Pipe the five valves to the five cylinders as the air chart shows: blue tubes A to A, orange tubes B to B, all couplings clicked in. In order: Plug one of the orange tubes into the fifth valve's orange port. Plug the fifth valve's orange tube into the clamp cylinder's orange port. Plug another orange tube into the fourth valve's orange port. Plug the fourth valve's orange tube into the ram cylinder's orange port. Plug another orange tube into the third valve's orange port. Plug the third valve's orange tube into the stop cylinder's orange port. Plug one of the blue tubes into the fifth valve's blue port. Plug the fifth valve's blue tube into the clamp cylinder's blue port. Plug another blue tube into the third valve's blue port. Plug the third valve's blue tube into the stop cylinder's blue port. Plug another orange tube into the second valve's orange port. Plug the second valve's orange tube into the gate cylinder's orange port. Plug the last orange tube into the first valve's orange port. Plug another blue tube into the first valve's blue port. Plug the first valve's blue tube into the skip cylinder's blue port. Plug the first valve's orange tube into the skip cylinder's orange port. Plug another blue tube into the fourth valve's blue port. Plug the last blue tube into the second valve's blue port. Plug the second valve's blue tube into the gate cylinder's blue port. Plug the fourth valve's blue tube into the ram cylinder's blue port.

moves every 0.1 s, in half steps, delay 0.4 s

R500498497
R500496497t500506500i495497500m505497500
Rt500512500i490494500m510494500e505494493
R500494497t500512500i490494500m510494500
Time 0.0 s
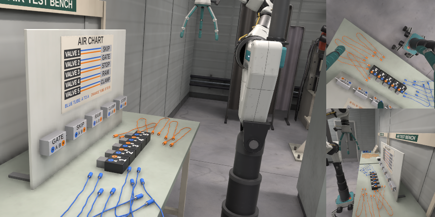C516 R549514644500600500487500401175t500404700i583548700m417548700e631475645

Rt500511500i491495500m509495500
Rt500511500i490495500m510495500
Rt500511500i490495500m510495500
Rt500511500i491495500m509495500
Rt500511500i491494500m509494500
Rt500511500i491494500m509494500
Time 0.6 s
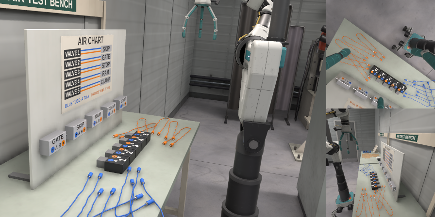C516 R549513644500600500487500401152t500418700i572541700m428541700e631474643

Rt500511500i490494500m510494500
R500498494t500511500i490495500m510494500
R502496493t500511500i490494500m510494500
Rt500511500i490494500m510494500
Rt500512500i490494500m510494500
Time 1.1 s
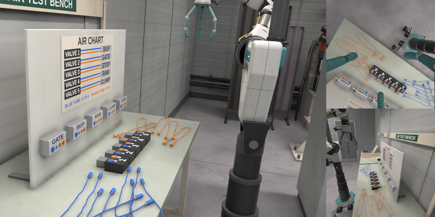C516 R549513644500600500487500401117t500436700i556532700m444532700e631474643

Rt500512500i490494500m510494500
Rt500512500i490494500m511494500
Rt500512500i489494500m511494500
Rt500513500i489494500m511494500
Rt500513500i489494500m511494500
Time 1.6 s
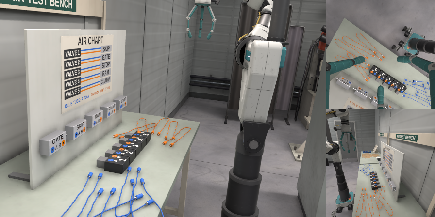C516 R549513643500600500487500401081t500454700i541524700m459523700e632473643

Rt500506500i489494500m511494500
Rt500506500i495497500m505497500 B500499499
Ri495497500m504498500 B501491494
Rt500511497i490494496m511494496 B501477485
Rt500501500i498499500m502499500 B502463477
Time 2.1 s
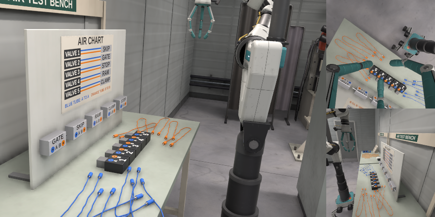C516 R549513643500600500487500401042t500475700i525514700m476514700e632473643

B502456473
B503457474
B502467479
R499496493 B501483488
hold
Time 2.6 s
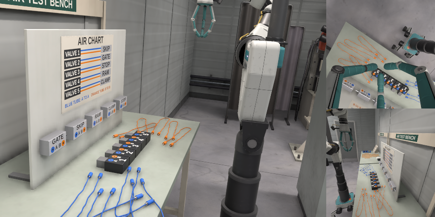C516 R553512650500600501483501401016t500485698i512507698m488507698e637474650

hold
hold
hold
hold
hold
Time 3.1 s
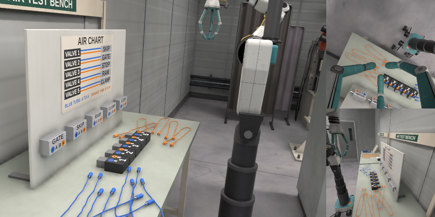C516 R564515673499600498477498403025t500481700i516510700m484510700e646473660

hold
hold
hold
hold
R499496493 B500500500
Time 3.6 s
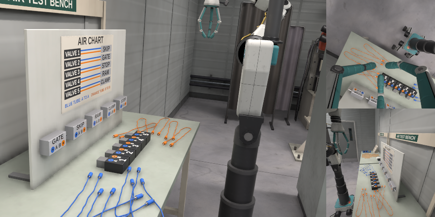C516 R563513667500600500477500403025t500481700i516510700m484510700e645473660

R498500494
R495508494496496501500e501512507
R485522489491492505500e503516510
R475536480482486510500e503522513
R461552470475482514500e506528516
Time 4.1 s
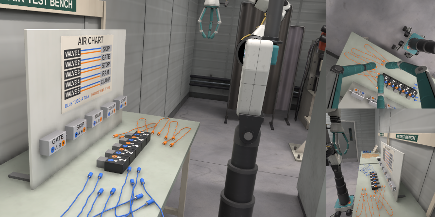C516 R563513668500600500477500403025t500481700i516510700m484510700e646473660

R452566459469478519500e504536520
R440576448461474525500e504542523
R430582436455474530500e505546525
R422586424449476536500e504550526
R416584417443480541500e504552526
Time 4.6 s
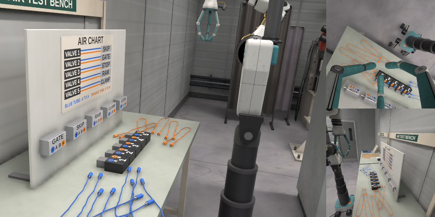C516 R560518666497600492483492402025t500481700i516510700m484510700e646475661

R412580415441488545500e506558526
R407574416439496549500e504562526
R405568423441506548500e504564526
R403566433442516546500e502564524
R405568447447526540500e504562523
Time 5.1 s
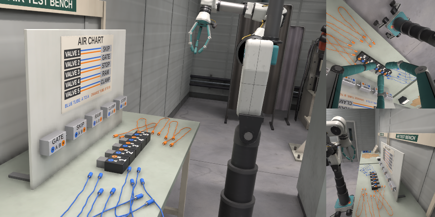C516 R545534652482590461504461408025t500481700i516510700m484510700e646483666

R412576462452534533500e500560521
R421584475457542524500e497554518
R433596486465544514500
R447608493473546505500
R463616497479544497500
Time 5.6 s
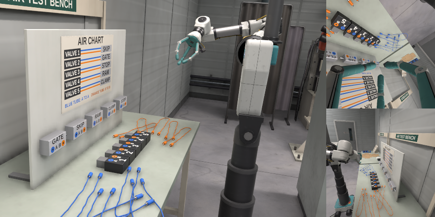C516 R525546635457559432519432429025t500481700i516510700m484510700e645495671

R479618497484540490500
R492616494487536485500
R502606490492530481500
R508592491494524481500
R511574488497516484500
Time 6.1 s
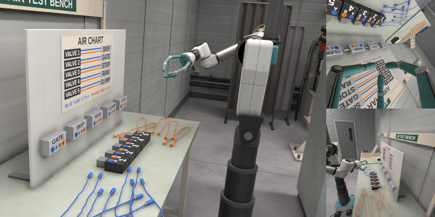C516 R510563633433537435509418444025t500481700i516510700m484510700e644505675

R511552491498510488500
R508530494
R505512496502504496500
hold
hold
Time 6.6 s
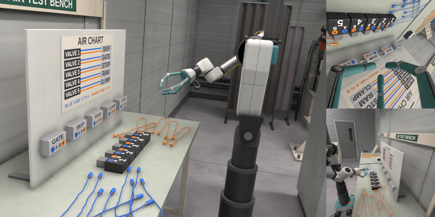C516 R509584633426540447489414450025t500481700i516510700m484510700e643511676

R500498497
hold
hold
R497500497
R488504502503500500500
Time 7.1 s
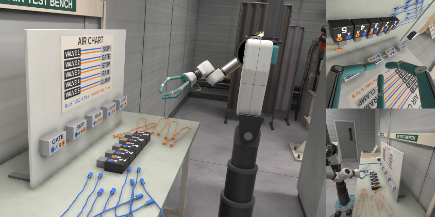C516 R510588632425543449485414450025t500481700i516510700m484510700e643512676

R472514508510502502500
R452526517520504502500e463522518
R430540526528506502500e447528527
R414554531537508500500
R403566531544508496500
R398576529550506491500
R400584522555502487500
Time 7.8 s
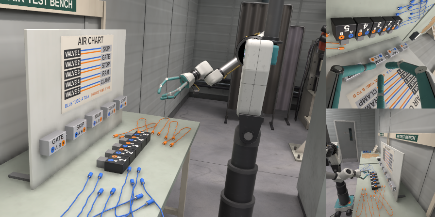C516 R507590634425544451485416447025t500481700i516510700m484510700e641514678

R407590511557496480500
R421592497557492475500e381576515
R435588482555486469500e376574506
R453582469551480464500e378566499
R469572461547476463500e386560492
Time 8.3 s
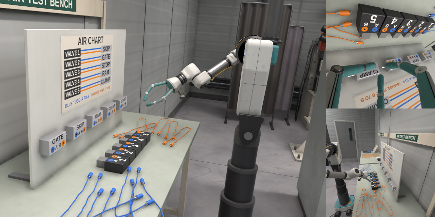C516 R488604641425557468482435426025t500481700i516510700m484510700e623524684

R482562455540474463500e397554488
R494550453534474466500e410546484
R501538457526478472500e429536484
R504524468519482479500e449528486
R505514478511488485500e469516492
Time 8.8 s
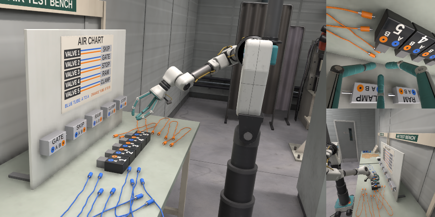C516 R476623640440579485481468407025t500481700i516510700m484510700e599538685

hold
hold
hold
hold
hold
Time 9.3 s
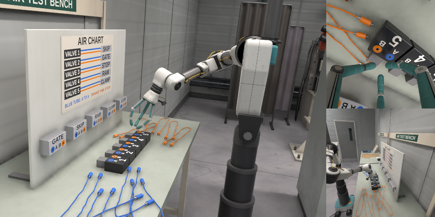C516 R477632634457590493492488401025t500481700i516510700m484510700e585546683

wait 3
R495496504500492500500
R489498509500482500500
R483498514499468498500
R479498515497460497500
R479498515497456497500
R478496514497454497500
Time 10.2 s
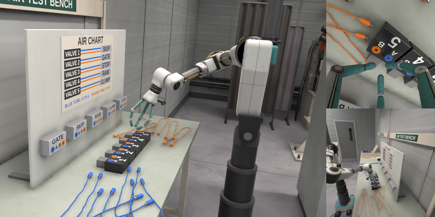C516 R477632633459591492493489401025t500481700i516510700m484510700e584546682

R478498514497452497500
R476496515496452495500
R478498514496452495500
R475496514496452495500
R478498514497452497500
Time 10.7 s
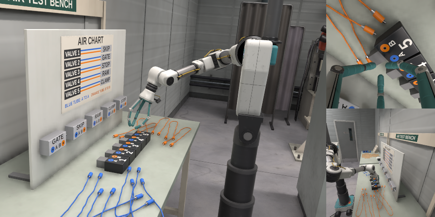C516 R473633636463591482518487402025t500481700i516510700m484510700e582544683

R476496512497452497500
R476496512497452497500
R476496512497452497500e439500478
R476498512497450497500
R476498512497452497500
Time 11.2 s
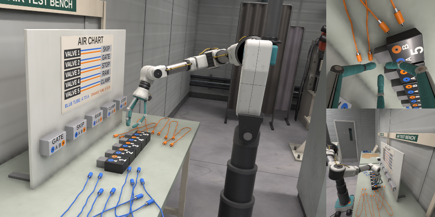C516 R469633638474591469547484413025t500481700i516510700m484510700e575543681

R478498511497456497500
R478496508497464497500
R485496505
R491496502499488498500
hold
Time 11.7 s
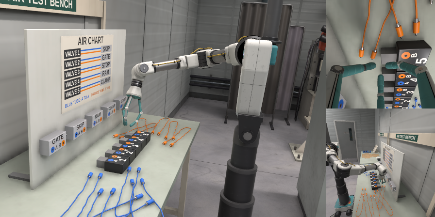C516 R465633641488591461572481434025t500481700i516510700m484510700e563543677

hold
hold
hold
R502516499506500500500
R502536499511500501500
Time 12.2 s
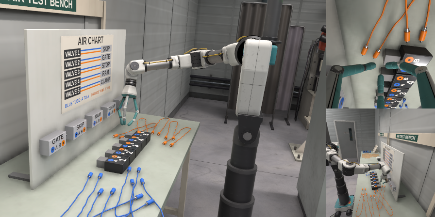C516 R462633642496590457582479447025t500481700i516510700m484510700e555544672

R502554499514498501500
R502560499515498503500
R502560499515498503500
R503558497515500503500e491516489
R502550496513500502500
R502540496
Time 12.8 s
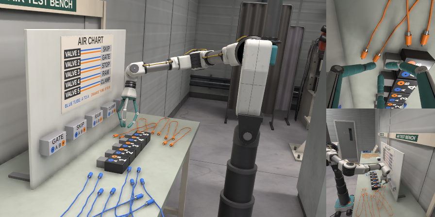C516 R462637643496592461582481446025t500481700i516510700m484510700e555546672

R502526496
hold
hold
hold
Rt500504500i498498500m503498500
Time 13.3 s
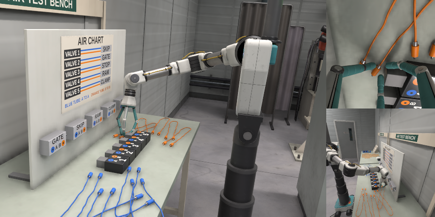C516 R462649643495595469583487445025t500481700i516510700m484510700e553549670

R503502497t500506500i496497500m505497500
hold
R503502497t500506500i497497501m505497500
R503502497t500502500i497497501m501499500
Rt500500499i496497500
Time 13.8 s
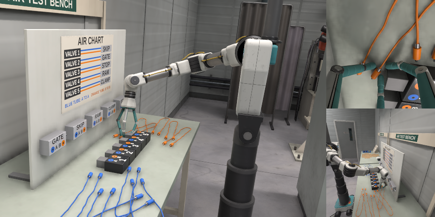C516 R462650643494595470583488445024t500482700i515510699m484509700e553550669

Rt500499500i496497500m500499499
Ri496497500
Ri496497500
Rt500499500i495497500
Ri495496500
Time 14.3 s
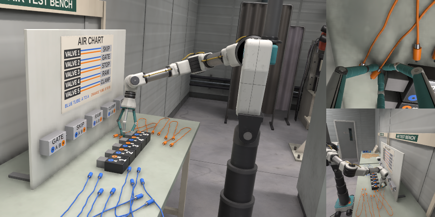C516 R462650643494595470583488445013t500488700i509506700m487508700e553550669

Ri495496500
R503496497i495496499
R503492497t500504499i494495497m507496498
R503480497t500512496i486491492m516491494
R500468497t500517494i480487489m521487491
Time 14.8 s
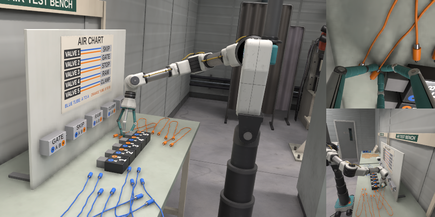C516 R462651643494595470583488445010t500487699i504504700m487508700e553550669

R500448497t500510497i487492493m510493496
R500432497t500507498i490493495m506496498
R500418497t500506498i491494496m504497498
R503416497
R503434497
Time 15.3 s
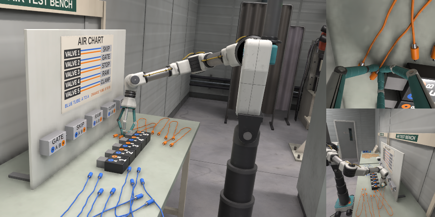C516 R462649643494595470583488445001t500489699i501501700m493504698e554549670

hold
hold
hold
hold
hold
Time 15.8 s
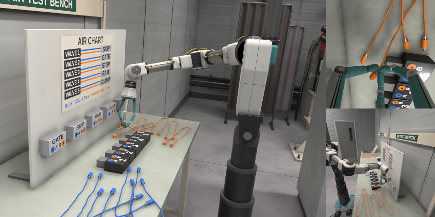C516 R462635643494595470583488445002t500489699i501501700m493504698e556544673

hold
R506492495507494502500
R512486492514486507500
R517482489522476510500e512484511
R518480487530470514500
R520480486533466514500
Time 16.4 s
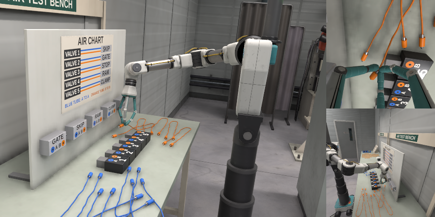C516 R462634643494595470583487445002t500489699i501501700m493504698e556543673

R520480486534464515500
R520480486534462515500
R521482485536462517500
R521482487536462517500
R521482487536464517500
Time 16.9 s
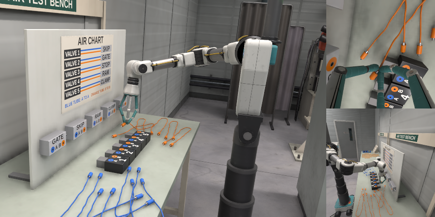C516 R464631643491598485591502459002t500489699i501502700m493505698e559541675

R521482487536464517500
R521484487536464517500
R521484487536462517500
R522484489534462515500
R521484487534462515500
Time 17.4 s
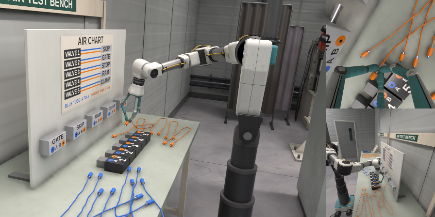C516 R468628642481598505597519486002t500489699i501502700m493505698e563539677

R522484489534464515500
R522486489536464517500
R523486491536464517500
R523486491536464517500
R523486491536464517500
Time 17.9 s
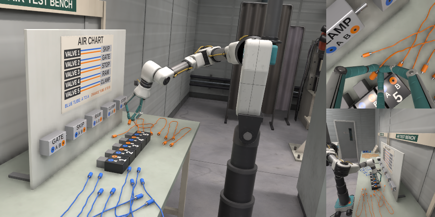C516 R470625642467592521594530516002t500489699i501502700m493504698e567540679

R523486491537462516500
R523488491537462516500
R525486492536462517500e538500510
R525488492536464517500e542502512
R525488492536462517500
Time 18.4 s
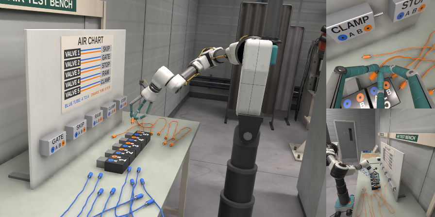C516 R474622641451581532583532546002t500489699i501501700m493504698e572542680

R526492494536464517500
R526492494536462517500
R527496495536462517500
R527498495536462517500
R527504495536462517500t500507498m506496498
